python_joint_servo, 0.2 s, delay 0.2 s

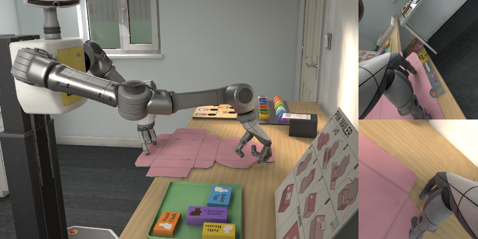R joints 71 21 -51 44 54 -75 32, 832 -158 863, -32 0 -95, 95 1 -32, 29, tips 15 19 122, 16 81 124, 7 47 81, -11 43 71. L joints 34 24 -55 132 39 -82 -4, 443 -50 853, 20 0 -98, -6 100 -1, 66, tips 10 5 134, 16 -107 135, 7 -47 80, -11 -44 72. Torso joints 693. Base. Camera 834 -1344 1347, -20 94 -28, 98 20 -3
right.servo_j([1.239, 0.362, -0.891, 0.764, 0.948, -1.306, 0.559])
right.gripper.move(0.029)
right.move_thumb(0.015, 0.019, 0.122)
right.move_index(0.016, 0.081, 0.124)
right.move_middle(0.007, 0.047, 0.081)
right.move_ring(-0.011, 0.043, 0.071)
left.servo_j([0.600, 0.421, -0.960, 2.311, 0.677, -1.430, -0.066])
left.gripper.move(0.066)
left.move_thumb(0.010, 0.005, 0.134)
left.move_index(0.016, -0.107, 0.135)
left.move_middle(0.007, -0.047, 0.080)
left.move_ring(-0.011, -0.044, 0.072)
torso.move(0.693)
base.move(0.000, 0.000, 0.000)

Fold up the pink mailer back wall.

right.servo_j([1.216, 0.382, -0.886, 0.824, 0.934, -1.323, 0.587])
right.move_thumb(0.014, 0.019, 0.122)
right.move_ring(-0.010, 0.043, 0.072)
left.servo_j([0.556, 0.425, -0.989, 2.263, 0.635, -1.366, -0.108])
left.move_thumb(0.009, 0.005, 0.134)
left.move_middle(0.007, -0.047, 0.081)
